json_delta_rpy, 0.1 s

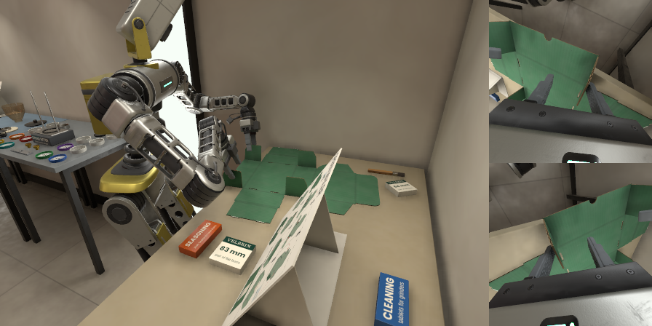R 297 60 72, 30 31 -90, 25 88 39, 63. L 353 255 71, 10 -42 -90, 25 89 -39, 63. Base. Camera 420 -877 548, -8 90 -43, 100 7 -4

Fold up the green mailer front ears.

{"right": {"position": {"x": 1.8, "y": 4.7, "z": -3.9}, "rotation": {"roll": 0.8, "pitch": 1.6, "yaw": 0.9}, "grip": 0.55}, "left": {"position": {"x": -1.4, "y": -5.6, "z": -3.3}, "rotation": {"roll": 0.0, "pitch": 1.8, "yaw": -0.6}, "grip": 0.55}}
